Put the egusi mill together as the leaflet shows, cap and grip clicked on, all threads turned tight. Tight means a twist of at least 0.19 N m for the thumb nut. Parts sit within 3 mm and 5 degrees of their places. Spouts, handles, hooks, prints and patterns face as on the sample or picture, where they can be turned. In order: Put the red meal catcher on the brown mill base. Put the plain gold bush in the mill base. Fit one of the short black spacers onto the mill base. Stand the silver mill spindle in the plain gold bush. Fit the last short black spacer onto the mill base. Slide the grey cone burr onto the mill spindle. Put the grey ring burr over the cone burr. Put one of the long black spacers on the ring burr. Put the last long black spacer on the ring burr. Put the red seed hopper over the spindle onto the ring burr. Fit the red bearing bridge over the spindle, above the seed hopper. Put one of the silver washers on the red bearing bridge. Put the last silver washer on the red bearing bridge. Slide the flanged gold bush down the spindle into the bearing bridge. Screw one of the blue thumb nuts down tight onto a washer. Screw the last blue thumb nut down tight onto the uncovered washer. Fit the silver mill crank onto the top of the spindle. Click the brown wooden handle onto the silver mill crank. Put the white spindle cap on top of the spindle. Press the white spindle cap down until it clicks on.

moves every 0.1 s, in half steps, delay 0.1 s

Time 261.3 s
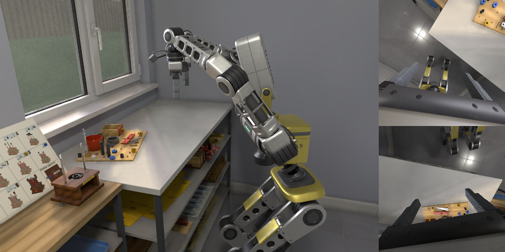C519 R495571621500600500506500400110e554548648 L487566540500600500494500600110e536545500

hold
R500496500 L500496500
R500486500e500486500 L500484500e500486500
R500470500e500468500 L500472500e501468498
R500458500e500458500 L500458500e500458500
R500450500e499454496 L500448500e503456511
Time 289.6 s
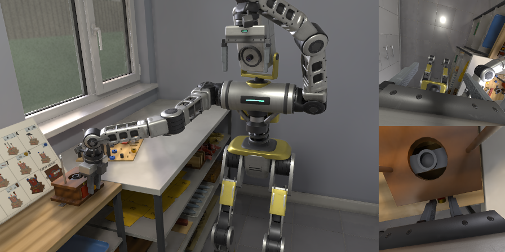C519 R407647502487599505534500594028e484585518 L542535479500600500407500536110e599515506

R501446503
R503428511501500503507
R505426537
R508440568501500503500
R511470592503500505500
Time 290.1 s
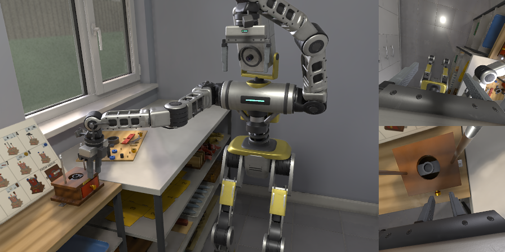C519 R408632508485599506534500594035e486579516 L542535479500600500407500536110e599515506

R514496601504500508500
R513506605
R513508607503502505500
R512510609504502508500
R514510607504500508500e497502501
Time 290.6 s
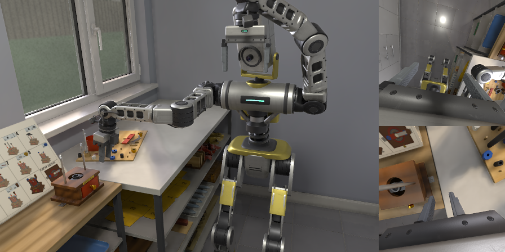C519 R411630536479598507534500594035e492578513 L542535479500600500407500536110e599515506

R513508607505500506500
R513506607503500505500
R514508607503500505500
R513508605502502507500
R513508605504502508500
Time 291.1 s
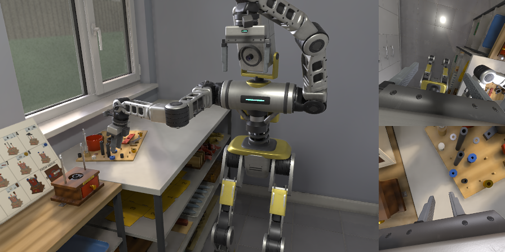C519 R415633565474596510535500594035e488579515 L542535479500600500407500536110e600515506

R513506607505500506500
R513508607503500505500
R515508605502500507500
R515506605504500508500
R513506605504500508500
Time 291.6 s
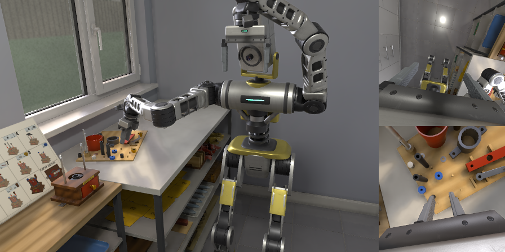C519 R419635594467594512535500594035e474581523 L542535479500600500407500536110e600515506

R513508607503502505500
R513508607503502505500
R513508607502500507500
R513506605502500507500
R515506605504500508500
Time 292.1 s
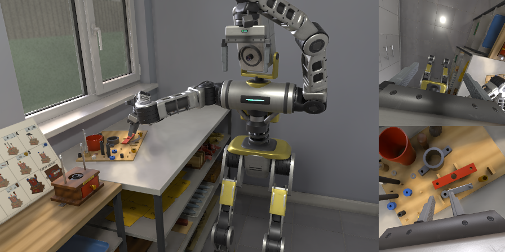C519 R422637623462591514536500593035e457584542 L542535479500600500407500536110e600515506

R514508603504500508500
R513506598503502505500
R511504585503502505500
R508504561
R505502537501500503500
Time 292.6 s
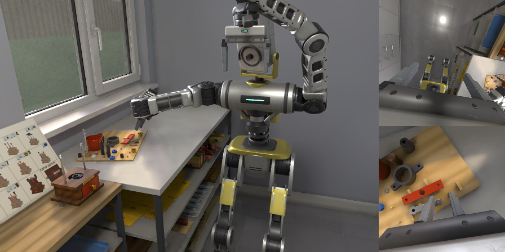C519 R426638649457589517536500593035e447585566 L542535479500600500407500536110e600515506

R503500518
R501500504
hold
hold
hold
